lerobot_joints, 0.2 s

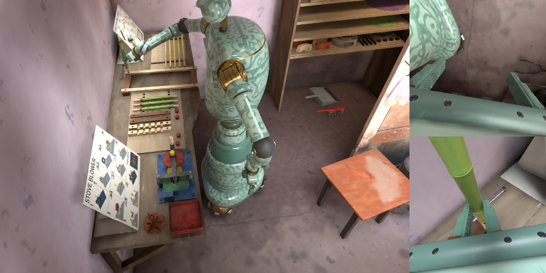R joints 53 60 -64 80 32 -59 -84, 606 -537 944, 67 -46 -58, -56 -83 0, 21. L joints -24 62 -67 97 -14 -36 103, -22 361 636, 6 -4 -100, 8 100 -4, 110. Torso joints 377. Base. Camera 290 1253 2020, -7 -68 -73, -99 14 -4
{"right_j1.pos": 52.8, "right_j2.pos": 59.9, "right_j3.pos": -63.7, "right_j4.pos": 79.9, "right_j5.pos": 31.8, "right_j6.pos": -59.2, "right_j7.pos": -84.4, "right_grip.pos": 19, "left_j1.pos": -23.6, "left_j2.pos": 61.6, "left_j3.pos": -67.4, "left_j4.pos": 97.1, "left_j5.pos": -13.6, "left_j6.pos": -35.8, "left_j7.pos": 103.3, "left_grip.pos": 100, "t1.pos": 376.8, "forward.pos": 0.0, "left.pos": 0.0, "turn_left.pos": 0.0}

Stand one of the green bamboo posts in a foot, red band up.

{"right_j1.pos": 53.2, "right_j2.pos": 60.0, "right_j3.pos": -64.7, "right_j4.pos": 80.0, "right_j5.pos": 31.3, "right_j6.pos": -59.2, "right_j7.pos": -83.3, "right_grip.pos": 0, "left_j1.pos": -23.6, "left_j2.pos": 61.7, "left_j3.pos": -67.4, "left_j4.pos": 97.2, "left_j5.pos": -13.6, "left_j6.pos": -35.8, "left_j7.pos": 103.4, "left_grip.pos": 100, "t1.pos": 376.2, "forward.pos": 0.1, "left.pos": 0.1, "turn_left.pos": 0.0}
